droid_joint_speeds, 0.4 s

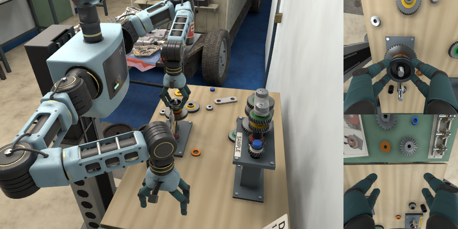R joints 100 94 -98 123 -89 92 32, 363 -391 165, 0 0 -100, -100 5 0, 94, tips 19 -56 131, 19 55 131, -19 55 132, -19 -55 131. L joints 112 39 -109 136 -82 74 90, 302 89 157, 0 -1 -100, 100 -5 0, 39, tips 19 27 130, 19 -28 131, -19 -29 131, -19 28 131. Torso joints 729. Base. Camera 506 -870 828, -18 78 -60, 98 19 -5

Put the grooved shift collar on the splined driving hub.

[0.00, 0.00, 0.00, 0.00, 0.00, 0.00, 0.00, 0.16, 0.000, 0.000, 0.000, 0.000, 0.000, 0.000, 0.000, 0.000, 0.000, 0.000, 0.000, 0.000, -0.06, -0.02, -0.06, -0.01, -0.10, -0.04, 0.03, 0.79, 0.000, 0.000, 0.000, 0.000, 0.000, 0.000, 0.000, 0.000, 0.000, 0.000, 0.000, 0.000, 0.000, 0.000, 0.000, 0.000]
